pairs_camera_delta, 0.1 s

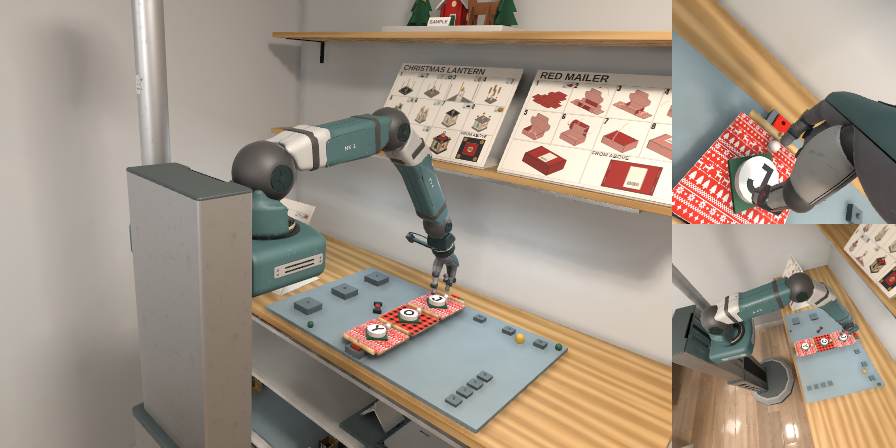R 312 192 1488, -15 97 21, 71 -4 70, 36, tips 15 12 124, 15 82 125, 6 44 74. Base. Camera 1582, 5 -95 -30

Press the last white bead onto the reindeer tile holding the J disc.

position x=+1 y=+3 z=+2 rotation rx=+0.0 ry=-0.1 rz=+0.0 grip=+1 thumb thumb_x=+0 thumb_y=-1 thumb_z=+0 index index_x=+0 index_y=+0 index_z=+0 middle middle_x=+0 middle_y=+0 middle_z=+0
